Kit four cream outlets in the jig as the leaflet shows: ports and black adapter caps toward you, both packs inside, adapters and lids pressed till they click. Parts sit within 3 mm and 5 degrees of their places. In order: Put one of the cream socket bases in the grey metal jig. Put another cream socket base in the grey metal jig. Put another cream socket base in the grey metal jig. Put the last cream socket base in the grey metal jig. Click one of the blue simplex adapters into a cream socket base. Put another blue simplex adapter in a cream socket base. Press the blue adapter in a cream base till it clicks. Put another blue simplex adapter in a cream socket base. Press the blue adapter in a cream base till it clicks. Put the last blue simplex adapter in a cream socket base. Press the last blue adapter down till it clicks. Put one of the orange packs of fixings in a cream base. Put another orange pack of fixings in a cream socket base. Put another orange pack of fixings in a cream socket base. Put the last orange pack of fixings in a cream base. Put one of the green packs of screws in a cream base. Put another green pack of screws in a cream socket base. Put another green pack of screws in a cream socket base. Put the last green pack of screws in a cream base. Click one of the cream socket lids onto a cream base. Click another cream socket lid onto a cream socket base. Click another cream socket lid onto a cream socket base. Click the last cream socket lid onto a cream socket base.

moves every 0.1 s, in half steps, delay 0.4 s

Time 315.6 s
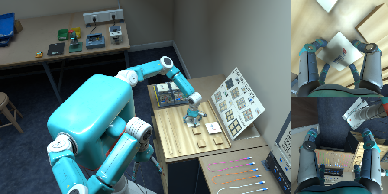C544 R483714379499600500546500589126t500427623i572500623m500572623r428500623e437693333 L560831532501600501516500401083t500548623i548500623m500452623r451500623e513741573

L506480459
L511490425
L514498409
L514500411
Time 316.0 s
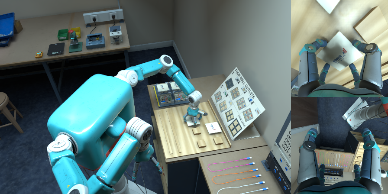C544 R483714379499600500546500589126t500427623i572500623m500572623r428500623e437693333 L560827532501600500516500401083t500548623i548500623m500452623r451500623e513738574

L510504440
L503508470
L499506490
L499504499
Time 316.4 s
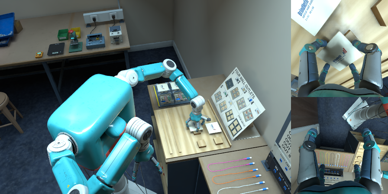C544 R483714379499600500546500589126t500427623i572500623m500572623r428500623e437693333 L563826516501600500516500401083t500548623i548500623m500452623r451500623e517742567

hold
L499500501
hold
hold
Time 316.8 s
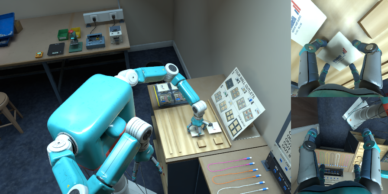C544 R483714379499600500546500589126t500427623i572500623m500572623r428500623e437693333 L564828510501600500516500401083t500548623i548500623m500452623r451500623e520746561

Lt500499500i501500500m500501500r501500500
Lt500499500i501500500m500501500r501500500
Lt500501500m500499500r499500500
Lt500502500i501500500m500498500r498500500
Lt500503500i502500500m500498500r498500500
Lt500502500r498500500
Lr499500500
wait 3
L497500500
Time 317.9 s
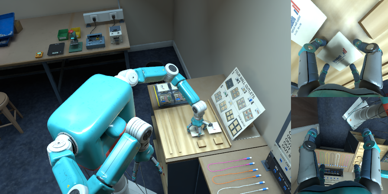C544 R483714379499600500546500589126t500427623i572500623m500572623r428500623e437693333 L564828510501600500516500401088t500551623i551500623m500449623r449500623e520746560

L497502500
L497502500
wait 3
Lt500498500i498500500m500502500r503500500
Lt500494500i492500500m500508500r508500500
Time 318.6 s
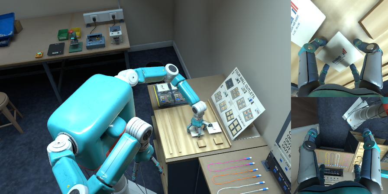C544 R483714379499600500546500589126t500427623i572500623m500572623r428500623e437693333 L563829510501600500516500401088t500551623i551500623m500449623r449500623e520747560

Lt500498500i498500500m500502500r502500500
Lt500496500i494500500m500506500r506500500
Lt500492499i488500499m500512499r512500499
Lt500490500i485500499m500515499r515500499
Lm500514499r514500499
Lt500492500i488500499m500512499r512500499
Lt500494499i490500499m500510499r510500499
Lt500494500i491500500m500509500r509500500
Lt500495500i492500500m500508500r508500500
L499488501m500507500r507500500
